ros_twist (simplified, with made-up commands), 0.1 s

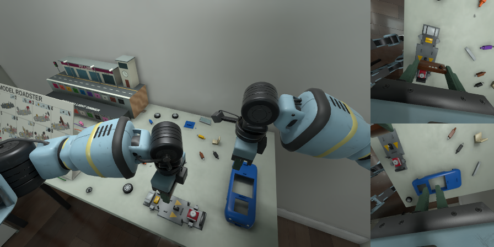R 450 -151 170, 1 0 -100, 93 -37 1, 17. L 410 42 95, 1 0 -100, 93 -37 1, 64. Base. Head 0 42. Camera 169 0 575, 74 0 -67, 0 -100 0

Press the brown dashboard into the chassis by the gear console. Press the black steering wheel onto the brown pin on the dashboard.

right_twist: {linear: {x: 0.000, y: 0.000, z: 0.000}, angular: {x: 0.00, y: 0.00, z: 0.00}}
right_gripper: {position: 0.017}
left_twist: {linear: {x: -0.103, y: -0.086, z: -0.084}, angular: {x: 0.00, y: 0.00, z: 0.00}}
left_gripper: {position: 0.054}
cmd_vel: {linear: {x: 0.000, y: 0.000}, angular: {z: 0.00}}
head: {pan: 0.00, tilt: 0.00}
